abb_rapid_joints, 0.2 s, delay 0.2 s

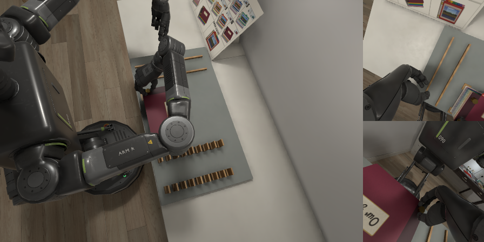R joints 97 8 -93 80 126 -98 -103, 382 22 882, 0 -1 -100, -100 5 0, 14, tips 14 31 125, 24 60 125, 7 61 126, -10 40 66, -21 39 59. L joints 95 42 -74 80 96 -103 92, 519 201 947, -44 -59 -67, -42 -53 74, 15, tips 15 -32 125, 24 -62 126, 6 -62 126, -10 -41 66, -21 -40 59. Torso joints 215. Base. Camera 292 -346 1592, 22 25 -94, 90 -42 9
T_ROB_R: MoveAbsJ [97.2,7.9,-92.5,79.8,126.4,-97.6,-103.5], vmax, fine, tool0;
T_ROB_R: g_MoveTo 14.1;
T_ROB_R: Set_thumb [14.4,31.4,125.1];
T_ROB_R: Set_index [24.1,59.7,125.5];
T_ROB_R: Set_middle [6.6,61.3,126.2];
T_ROB_R: Set_ring [-9.7,40.4,66.0];
T_ROB_R: Set_little [-21.4,38.7,59.4];
T_ROB_L: MoveAbsJ [94.6,42.0,-73.8,79.6,96.4,-103.2,91.6], vmax, fine, tool0;
T_ROB_L: g_MoveTo 14.9;
T_ROB_L: Set_thumb [14.7,-32.0,124.8];
T_ROB_L: Set_index [23.9,-62.1,125.6];
T_ROB_L: Set_middle [6.4,-61.7,125.8];
T_ROB_L: Set_ring [-9.9,-40.6,65.6];
T_ROB_L: Set_little [-21.0,-39.5,59.1];
Set_torso [215.0];
Set_base [0.0,0.0,0.0];

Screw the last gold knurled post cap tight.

T_ROB_R: MoveAbsJ [96.6,13.0,-91.8,84.3,126.8,-88.4,-90.7], vmax, fine, tool0;
T_ROB_R: g_MoveTo 0.0;
T_ROB_R: Set_thumb [15.5,42.5,121.5];
T_ROB_R: Set_index [23.3,55.2,124.3];
T_ROB_R: Set_middle [6.1,55.2,123.8];
T_ROB_R: Set_ring [-9.7,40.4,64.0];
T_ROB_R: Set_little [-20.8,38.7,57.9];
T_ROB_L: MoveAbsJ [94.5,42.0,-73.8,79.5,96.4,-103.2,91.5], vmax, fine, tool0;
T_ROB_L: g_MoveTo 14.5;
T_ROB_L: Set_thumb [14.7,-32.1,124.8];
T_ROB_L: Set_index [23.8,-61.4,126.0];
T_ROB_L: Set_middle [6.4,-61.5,125.6];
T_ROB_L: Set_ring [-9.9,-40.6,65.1];
T_ROB_L: Set_little [-21.5,-39.5,58.5];
Set_base [0.0,-0.1,0.0];
